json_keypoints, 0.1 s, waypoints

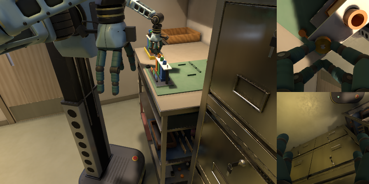R 303 -329 1209, 0 0 -100, 0 100 0, 112, tips 19 -66 131, 19 66 131, -19 66 131, -19 -66 131. L 232 470 1007, -8 3 -100, -34 -94 0, 20, tips 20 18 129, 19 -18 130, -19 -5 130, -19 4 130. Base. Camera 477 -694 1402, -27 81 -52, 96 28 -6
{"right": {"points": [302.8, -328.6, 1329.3, 302.6, -394.5, 1209.3, 302.6, -262.8, 1209.3], "thumb": [18.6, -65.9, 131.2], "index": [18.6, 65.7, 131.2], "middle": [-18.6, 65.7, 131.2], "ring": [-18.6, -65.7, 131.2]}, "left": {"points": [241.4, 466.4, 1126.1, 224.8, 451.2, 1006.5, 238.5, 489.2, 1006.6], "thumb": [19.6, 18.3, 129.5], "index": [18.6, -18.3, 130.5], "middle": [-18.6, -4.6, 129.5], "ring": [-18.6, 4.4, 129.6]}, "base": [0.0, 0.0, 0.000]}

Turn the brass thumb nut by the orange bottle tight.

{"right": {"points": [303.2, -328.2, 1329.3, 303.0, -394.2, 1209.3, 303.1, -262.5, 1209.3]}, "left": {"points": [243.2, 469.5, 1126.8, 226.9, 466.7, 1007.2, 244.4, 486.3, 1007.2], "thumb": [18.9, -13.3, 111.4], "index": [18.6, 27.8, 95.8], "middle": [-18.6, 35.5, 91.1], "ring": [-18.6, -35.7, 91.2]}, "base": [-0.1, 0.3, 0.000]}
